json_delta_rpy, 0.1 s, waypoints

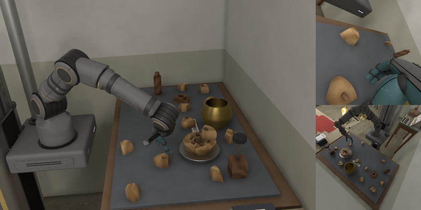R 459 -146 90, 21 10 -97, -33 94 2, 55, tips 13 6 104, 18 73 105, 4 73 105. Base. Camera 427 -1000 694, 2 89 -46, 100 -5 -5

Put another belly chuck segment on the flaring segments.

{"arm": {"position": {"x": -5.0, "y": -1.8, "z": -25.4}, "rotation": {"roll": 0.1, "pitch": -0.4, "yaw": 1.9}, "thumb": {"thumb_x": 0.0, "thumb_y": 0.1, "thumb_z": 0.0}, "index": {"index_x": 0.0, "index_y": 0.2, "index_z": 0.0}, "middle": {"middle_x": 0.0, "middle_y": 0.2, "middle_z": 0.0}}, "base": {"forward": 0.0, "left": 0.1, "turn_left": 0.0}}
